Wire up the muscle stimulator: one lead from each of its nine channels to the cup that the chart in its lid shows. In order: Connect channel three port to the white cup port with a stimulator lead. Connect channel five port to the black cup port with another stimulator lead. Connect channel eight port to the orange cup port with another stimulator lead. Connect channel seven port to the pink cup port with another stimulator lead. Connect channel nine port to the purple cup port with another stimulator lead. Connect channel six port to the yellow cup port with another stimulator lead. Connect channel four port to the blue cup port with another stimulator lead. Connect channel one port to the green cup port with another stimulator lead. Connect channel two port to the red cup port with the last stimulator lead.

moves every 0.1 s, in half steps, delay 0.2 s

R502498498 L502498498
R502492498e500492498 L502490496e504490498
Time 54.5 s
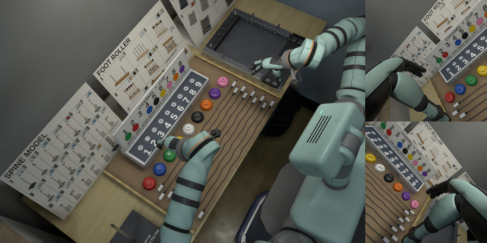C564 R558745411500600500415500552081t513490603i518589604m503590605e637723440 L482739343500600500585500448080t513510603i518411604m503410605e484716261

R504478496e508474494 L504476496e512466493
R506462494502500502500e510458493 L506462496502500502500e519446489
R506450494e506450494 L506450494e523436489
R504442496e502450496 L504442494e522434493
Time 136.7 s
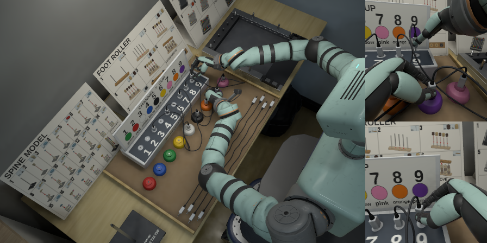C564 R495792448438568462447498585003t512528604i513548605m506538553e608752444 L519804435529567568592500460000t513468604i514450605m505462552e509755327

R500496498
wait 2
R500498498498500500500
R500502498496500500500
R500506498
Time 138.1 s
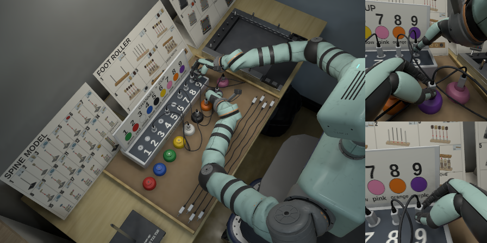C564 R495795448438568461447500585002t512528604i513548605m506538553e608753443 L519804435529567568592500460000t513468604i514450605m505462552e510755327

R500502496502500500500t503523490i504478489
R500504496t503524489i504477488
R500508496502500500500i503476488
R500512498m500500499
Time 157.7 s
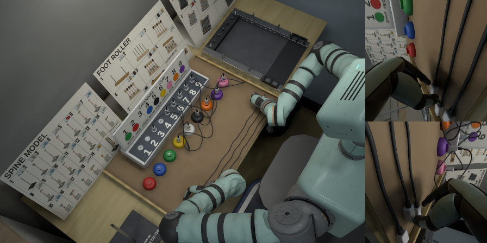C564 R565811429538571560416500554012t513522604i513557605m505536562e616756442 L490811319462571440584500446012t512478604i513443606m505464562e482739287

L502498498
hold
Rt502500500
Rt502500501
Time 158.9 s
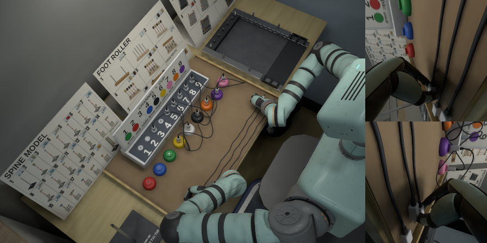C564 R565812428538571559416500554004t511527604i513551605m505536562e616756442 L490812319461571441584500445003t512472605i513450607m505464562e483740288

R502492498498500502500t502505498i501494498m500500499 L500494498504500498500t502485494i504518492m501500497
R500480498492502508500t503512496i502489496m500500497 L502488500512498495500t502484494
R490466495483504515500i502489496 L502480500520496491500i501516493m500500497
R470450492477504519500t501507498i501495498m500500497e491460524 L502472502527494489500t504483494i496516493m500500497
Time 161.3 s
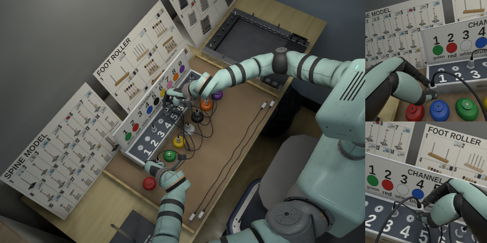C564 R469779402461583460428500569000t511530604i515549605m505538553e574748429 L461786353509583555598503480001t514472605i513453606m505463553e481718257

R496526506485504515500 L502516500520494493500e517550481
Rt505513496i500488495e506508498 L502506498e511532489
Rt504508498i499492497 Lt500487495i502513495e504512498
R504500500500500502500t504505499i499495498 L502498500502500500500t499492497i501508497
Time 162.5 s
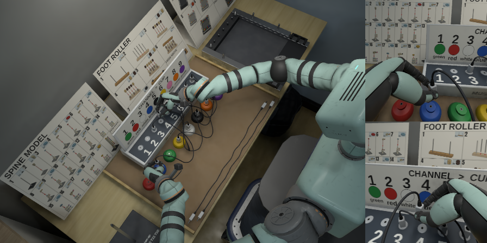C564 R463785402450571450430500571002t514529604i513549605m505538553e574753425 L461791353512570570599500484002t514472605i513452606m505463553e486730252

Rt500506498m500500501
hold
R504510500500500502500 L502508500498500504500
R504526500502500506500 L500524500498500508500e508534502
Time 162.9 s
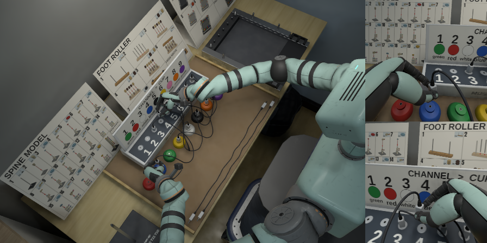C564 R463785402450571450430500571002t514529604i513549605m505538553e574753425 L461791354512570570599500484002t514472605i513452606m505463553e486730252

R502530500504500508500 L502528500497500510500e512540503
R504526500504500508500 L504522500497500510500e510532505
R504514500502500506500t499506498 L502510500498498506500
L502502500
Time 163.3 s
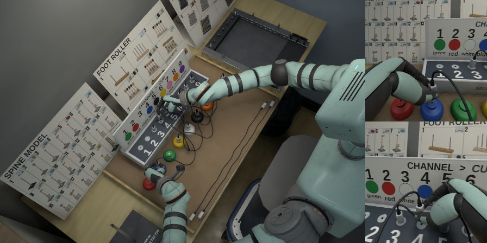C564 R463791402447569451430496571002t513529604i513549605m505538554e575756423 L460796354508572569598505483002t514472605i513452606m505463553e487736252

hold
hold
R504486500
R504472500 L504496500t499491497
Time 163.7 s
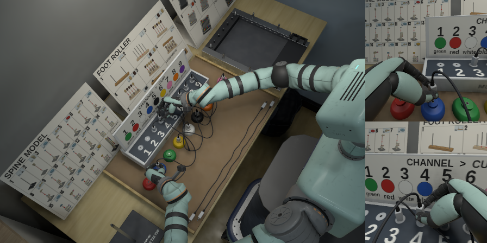C564 R463793402446568451430494571002t512529604i513549605m505538554e576758422 L460798354506573568599506484002t514472605i513452606m505463553e488738253

R502462500
R500458502
R498464506
R496474504
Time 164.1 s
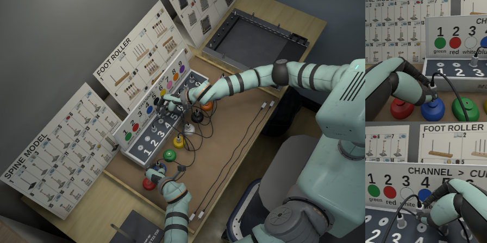C564 R463787402446568451430494571002t511529604i513549605m505538554e576757423 L460798354506573568599506484002t512472605i513452606m505463553e488738253

R498484502
hold
R502496500
hold
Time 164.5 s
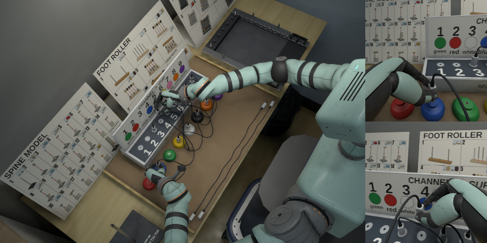C564 R462782403446568451430494571002t511529604i513549605m505538554e575754425 L460798354506573568599506484002t512472604i513452606m505463553e488738253

R502500500
R500510502498500502500
R498522504 Lt502491498
R500536502496500500500
R506544498494500500500
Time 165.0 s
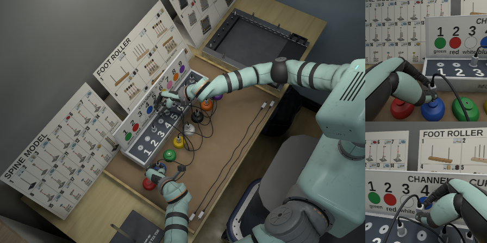C564 R461784403445568451430495571002t511529604i513549605m505538554e575755424 L460798354506573568599506484002t512472604i513452606m505463553e488738253

R512530495
R514510493498500500500e506506502
R510500497498500500500e502498504
hold
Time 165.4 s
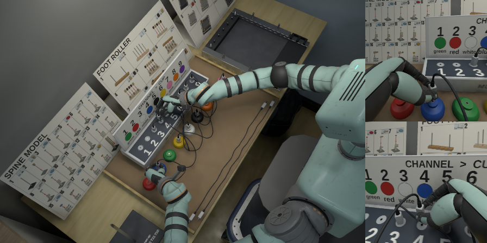C564 R462792402446566449430497571002t511529604i513549605m505538554e575758422 L460798354506573568599506484002t512472605i513452606m505463553e488738253

hold
hold
R504498498 L502500500500500498500
R504502498498500498500 L504504500502500494500
R504506500 L504508500
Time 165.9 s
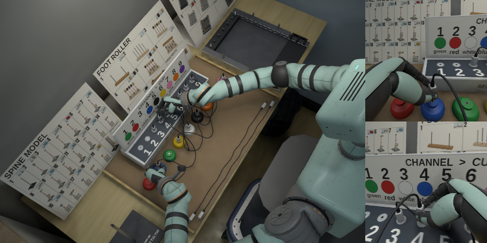C564 R463793402446566448429497571002t511529604i513549605m505538554e576758422 L460798354506573568599506484002t512472605i513452606m505463553e488738253

R504510500500500500500 L502510500
R504510498 L502510502
R502506500 L502506502
L502502500t502490497i501509497
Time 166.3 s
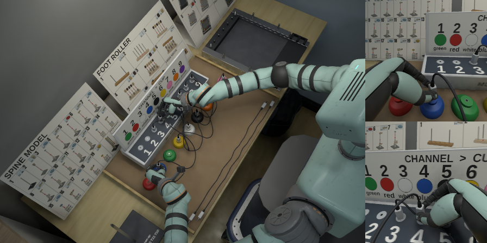C564 R463795402446566448429498571002t511529604i513549605m505538554e576758422 L461800354508572569599504484002t512472605i513452606m505463553e488739253

Rt502508498i501492498 Lt502488496i502511496
R502500500t502509497i502491497m500500499 Lt502486496i502512496
Rt502511496i502489496 Lt502485495i502514495
Rt502513496i502488496 L502500500t502484494i503516494
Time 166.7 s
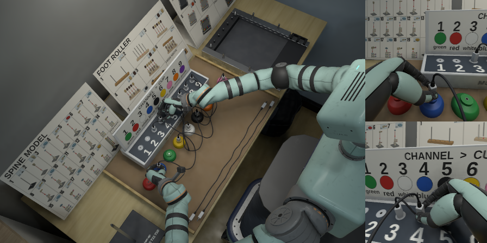C564 R463795402446566448429498571002t512529604i513549605m505538554e576759421 L461801354508572569599504484002t513472605i513452606m505463553e489740253

Rt502514495i502486495 Lt502483494i503518493
R502500500t502520492i503481491 L502500500498500500500t503478490i504523489
R504504502498500502500t503524489i504476488 L500502500498500496500t503474488i502527485
R504506502496500504500 L498504500498500494500t504474488i501527485
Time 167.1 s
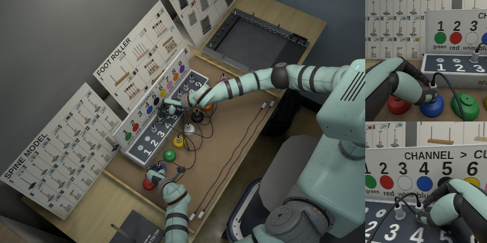C564 R463796402446566448429498571001t513530604i514549605m505538553e576759421 L461801354508572569599504484001t513471604i516452606m505463553e489740253

R502510502 L500510500
R502514500 L500512502
R502516500t504525489 L502514500
R502518500 L502518500
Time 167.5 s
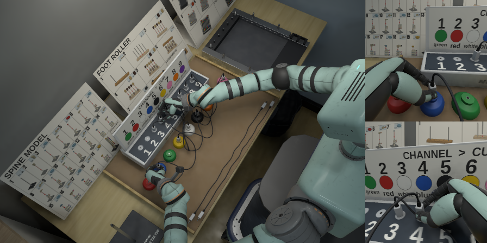C564 R463797402445564447430498571000t512530604i514548605m505538553e576759421 L460802354510572568599501484000t513471604i514453606m505463553e488740254

R502520500 L502518500
R500522500 L502518502
R502522500 Le508518498
R502512500 L502510500
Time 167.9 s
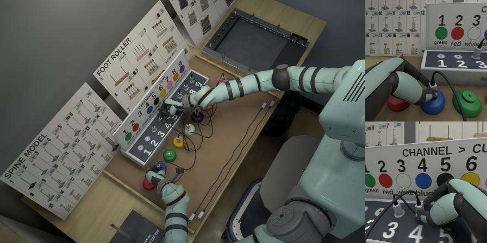C564 R463798402444564447429498571000t514531604i514549605m505538553e576760420 L460804354510572568599501484001t515471604i514453606m505463553e489741255

R502500500 L504500502
R502494500 L504494502
hold
L504496500
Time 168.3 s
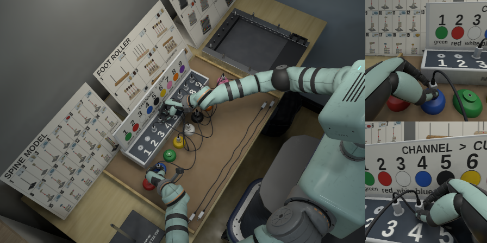C564 R463798402445564447429498571000t514531604i514549605m505538553e576760420 L460804354510572568599501484001t515471604i514453606m505463553e489743254

hold
Rt502523490
Rt502520491i504479490 Lt501483494i503517493
R504496500t501511496i502488495m500499502 L502496500t500497499i500503499
Rt500498499i500501499m500500505 L502494500t500501500i500499500
R502494500t500491501i500507500m500499508 Lt500501500i500499500
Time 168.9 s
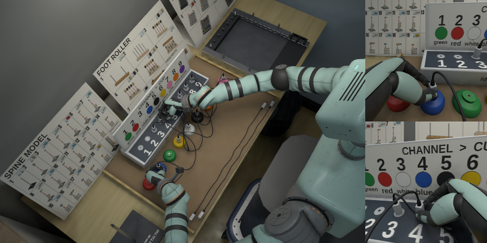C564 R463798402445564447430498571000t513531604i513549605m505538553e577760420 L460804354510572568599501484001t514471604i513452606m505463553e489742254

Rt500490501i499507500m500500508 Lt500502500i500499500
R504494500t500491501i499506501m500500506 L502494502t501502500i500498500
R506492502t499497500i499502500 L502492498t501507500i500492499m500500502
R512488509m500500501 L502490492t500506500m500502504
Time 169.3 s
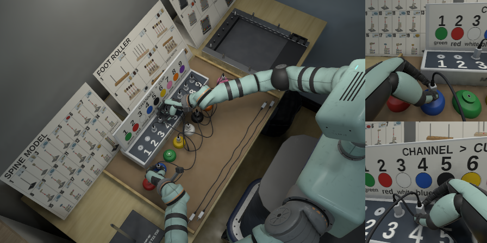C564 R463798402445564447430498571010t513523604i513556605m505536561e576760420 L460804354511573568599501484005t514474605i513450606m505463553e489742253

R519478515502500498500t500501500i500499500 L501486486498502502500t499503500m500501506
R529460520508500492500e516478539 L499478480490504505500i500498500m500500503
R537442520517498487500m500500499 L501468476480504507500m500500503
R543426514523496481500 L505456478474506509500t499499500m500500502
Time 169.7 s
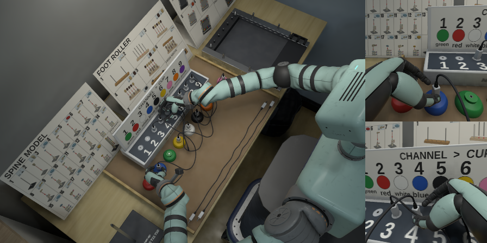C564 R466794404446566448430498571013t512522604i513557605m505537564e578760423 L460801351510574567599502483013t514479605i513443605m505464558e489740252

R554428507525496477500 L509446482469508512500
R574456504527496475500 L509442484467508512500m500500502
R588480507529496476500 L513440485467508512500m500500502
R592498509529496476500e534478534 L519442481467510512500e489440509
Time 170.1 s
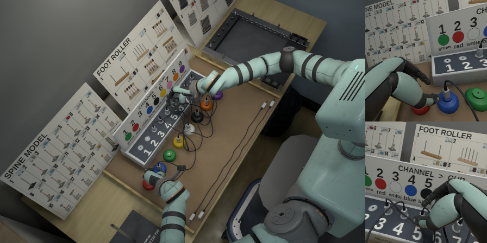C564 R477781407457581460428496569012t513522604i513557605m505537562e582752433 L460792346506586550597506478012t513478605i513443605m505464560e486728251

R594508511527496473500e532478530 L527452473465510512500m500499502
R594510511527496473500e533482526 L536472466465508512500
R594512509527496473500e531486522 L542492462467508512500
R594512509527496473500e529488518 L546506460467508510500
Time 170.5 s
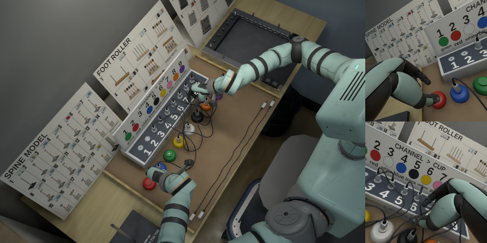C564 R497782410474594479425495566012t513522604i513556605m505537562e590747441 L465782340500596527595509470012t513478605i513443605m505464562e484715252

R594514509529496474500e527490515 L546516460467508510500
R594516509529498474500e525494513 L546522460467508512500
R594520509529498476500e526498509 L546524462465508512500
R594522509527498473500 L546526462465508512500
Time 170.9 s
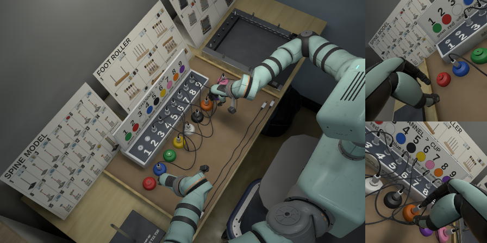C564 R519786413493600499423495563012t513522604i513556605m505537562e598745445 L474784330492600503592509462012t513478605i513443605m505463563e483714252

R594524509527498473500 L546528462467508512500
R592526511529496474500 L544530462467508512500
R592526509529496474500 L542532464467508512500
R592528509529498474500 L542536464467508512500
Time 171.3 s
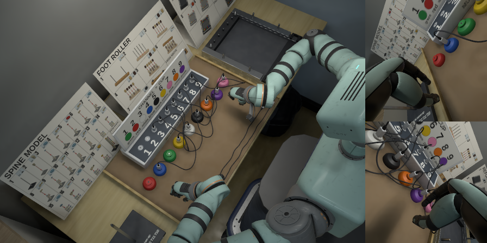C564 R540791416510597521421496561012t513522604i513556605m505537562e604745447 L483790321482596479589507454012t513478605i513443605m505463563e482719256

R588530509529498476500 L540536468467508512500e502556538
R584532506529498476500e535536484 L531534476467506512500e504556542
R564534503525496477500e550562463 L521532485469506512500
R532532500521496481500e566596431 L510524495473508511500
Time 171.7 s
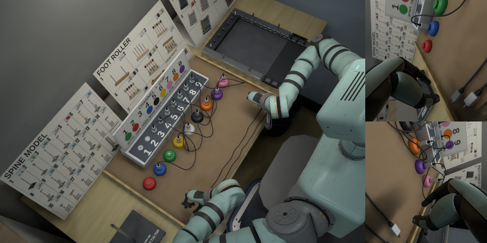C564 R560797418527587541419497558012t513522604i513556605m505537562e612751445 L491798313471586458585503448012t513478605i513443605m505463563e482731263

R514524501517500485500e550582433 L506514500482506507500
R508510500511500491500 L504506500492502504500
hold
R500500498502500500500
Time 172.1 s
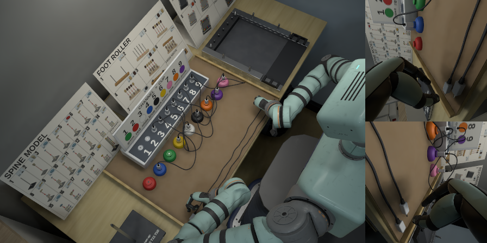C564 R566803419537576553418500557012t513522604i513556605m505537562e624766434 L493803312463576446583499444012t513478605i513443605m505463563e484740269

hold
hold
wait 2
R500496498 L500498496
hold
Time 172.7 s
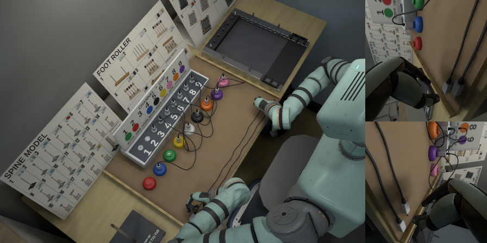C564 R566803419537575554417500556012t513522604i513556605m505537562e624768433 L493803312463576446583500444012t513478605i513443605m505463563e484741270

hold
R502498498
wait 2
R500506502502502498500 L500506498498502502500
R500518506506504496500e499510490 L496518498494504504500
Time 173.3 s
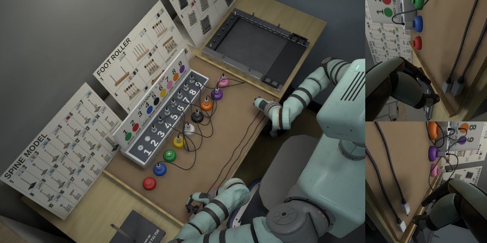C564 R566803419537575554417500556012t513522604i513556605m505537562e624768433 L493803311463576446583499444012t513478605i513443605m505463563e484740269

R500528506508504496500e499514486 L496526498492504506500
R500532504506502496500e497512486 L498530498494504506500
R500526502504502496500e499508490 L500524498496502504500
R502514500e498504496 L502514498
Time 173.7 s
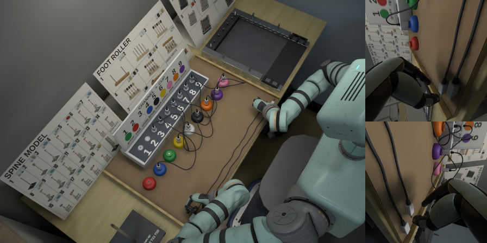C564 R566807420540572556419500558012t513522604i513556605m505537562e624770430 L492807311460572443581499442012t513478605i513443605m505463563e484743271

R502506500e500500502 L502506498
L502500500
hold
hold
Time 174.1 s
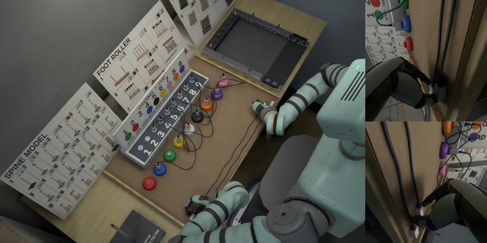C564 R566812421542571557419500559012t513522604i513556605m505537562e624771429 L491811311458570442581500441012t512478605i513443605m505463563e485745272

R502498498t500502500i500498500 Lt501498500i499502500
R504498496t500505500i500495500e504504496 L504498498t501494500i500505500
Ri500495500e508506492 Li500505500
R502498498t500505500i501494500 L504500498t500494500i500506500
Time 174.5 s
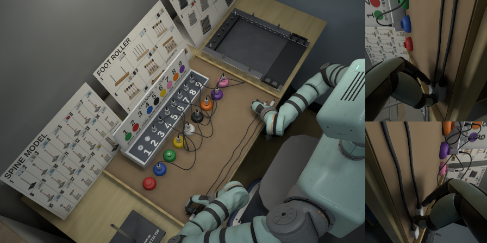C564 R566812421542571557419500559012t513522604i513556605m505537562e624771429 L491812311459571442581499441012t512478605i513443605m505463563e485745272

R502500498t500504500i501494500e506504494 Lt501494500i501506500
Rt500504500i501494500e508506492 L502498498t501495500i501506500
R504498498t500501500i501493500 Lt502497499i501504499
R504496498498500502500t500505498i501493497e506504496 L502496498502500500500t502491497i501509497m500500498
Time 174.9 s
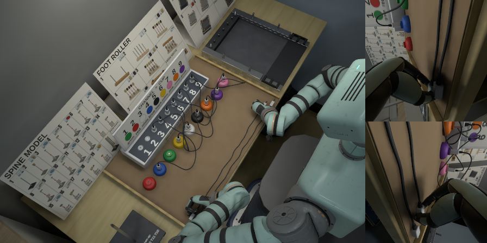C564 R566812420542571557419500559004t513527605i513551606m505537562e625773427 L492812310459571443581499441003t511472605i513449606m505463563e485745272

R500484498494500506500t501511496i502487494m500500498 L502486500508498496500t503485494i502515494m500500497
R494470498487500511500t501515494i502487493m500500497 L500474504518496493500t502488496i501511496
R477456489479502519500t501510497i501493497 L495460510527494489500t501493497i501507497m500500497
R455448476475504523500t501508498i501494498m500500497 L487450517531492488500t501493498m500500497
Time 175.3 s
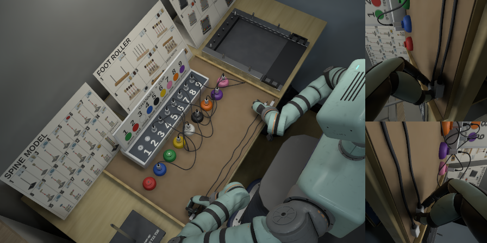C564 R566811420540573555419500559002t513527605i513548605m505537562e627773426 L492811310460573444581500442001t512470605i513451606m506463561e485744271

R434452464473504523500t501507498e455514484 L472450533533492488500e483430485
R418460456473502523500m500500497e437514481 L457454548533492486500i501507498m500500497
R412464453473502525500t501508498i501492498e429512478 L451456554533492486500
R412464453473504525500t501509497i501490497m500500497e429506480 L451456554533492486500t502491497i502508497m500500498
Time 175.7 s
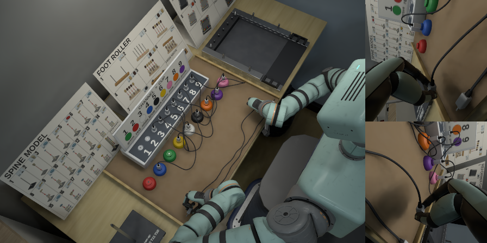C564 R556801415529587540421498561002t513528604i513549605m505537558e623774425 L489802316470587461584506447001t512471604i513451605m506463558e481732267

R412462453473502525500t501511497i502489496e429498484 L451454554535492486500t502489496i502511496m500500498
R412462451473502525500t501513496i502487495m500500498e431490488 L453456554535492486500t502488496i502512496m500500498
R412466451473502525500t502514495i503486494m500500498e432484492 L453458554535492486500t502486495i502513495m500500498
R412468453473502527500t502516494i503485494e436480495 L451460556535492486500t502485494i502515494
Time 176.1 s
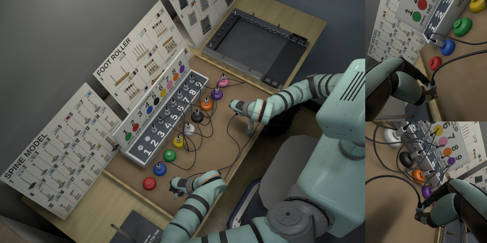C564 R535794404513597519423498563001t513529604i513548606m505537555e607776420 L478793329482597483588508454001t512470604i514451605m506463555e480719264

R412472453473504527500m500501498e440480495 L449466555535492486500t502484494m500499499
R412476451473504525500e442478493 L449468557535492486500i502515494
R413480449473502525500 L451474560535492486500
R411484449473502527500 L451480561535492486500
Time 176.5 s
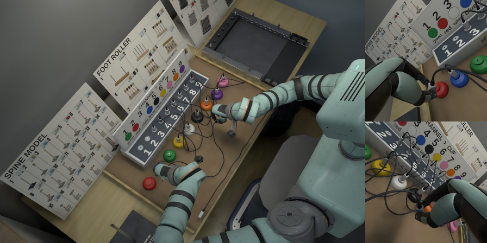C564 R515788393495600498425497566001t512529604i515548606m506537553e592773417 L467785342494600508592509462001t512470604i513451605m506462553e480714262

R411488449473502527500e455476488 L451484561535492486500
R413490449473502527500t505515495i501484493e454470492 L451488561535492488500
R413490449471504526500e457474486 L451492561533492488500
R416496454471504526500e463484476 L455498558533490486500
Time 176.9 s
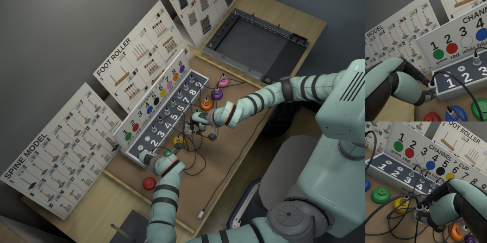C564 R494785380478595478427498568001t511530604i516548606m505538552e580768413 L455780357504594533595507470001t511470604i513451605m506462553e479716265

R434514468473502527500e485498481 L464512544535490486500
R457532484473502527500e505508490 L475528527535492486500
R480536497477504523500e518516497 L487530511529492489500
R494530504483502519500t505515495 L496526504522492491500
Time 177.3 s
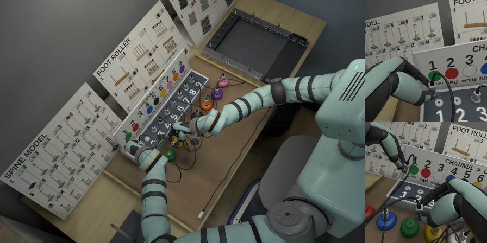C564 R475785370461583460429500570001t512530604i518548606m505538552e572764409 L445780370511582556597503477001t511470604i513451605m506462553e479722270

R502518504491500512500 L502516500
Rt506513496i498486494 Lt503487496i502513495
Rt505508497i497491496 L502500500502500500500t502492498i501508497m500500499
Rt504506498i497493497 Lt502494498i501507498
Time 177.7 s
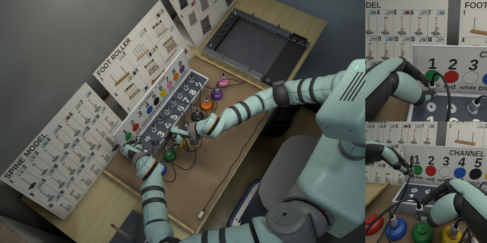C564 R471791369450571450429500571001t512530604i518548606m506538552e576767408 L443785372513571569598499481001t511470604i513451605m506462553e481731270

Ri499494498m500500501 Lt502493498m500501500
Rt500508498
L504496500
R504496502 L504496502
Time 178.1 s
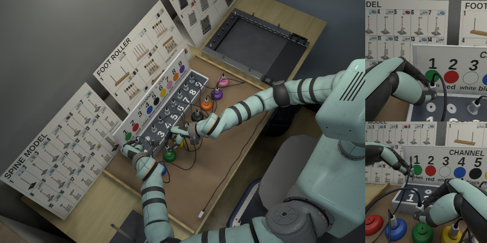C564 R471791369450571450429500571002t516528604i513548605m506538553e576768408 L443785372514571570598500481002t512471604i513451605m506462552e481732270

L504496502
R502498502
hold
Rt499506498 L504496500
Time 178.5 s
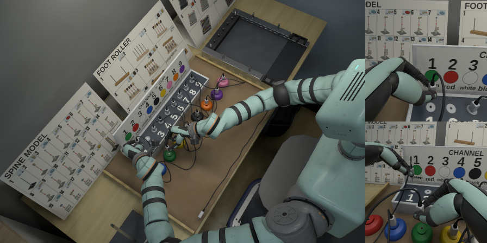C564 R471791369450571450429500571002t515529604i513549606m506538553e576768408 L443785372513571569598500481001t512471604i513451605m506463553e481732270

hold
hold
hold
hold
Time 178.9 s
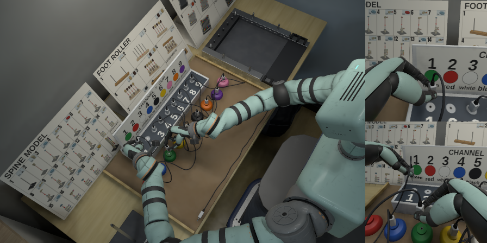C564 R471791369450571450429500571002t515529604i513549606m506538553e576768408 L443785372513571569598500482001t512471604i513451605m506463553e481732270

R504512500502500502500 L504512500
R506526500504500506500 L506528500
R504526500506500508500 L504528500502500500500
R502520500506500506500 L504522498
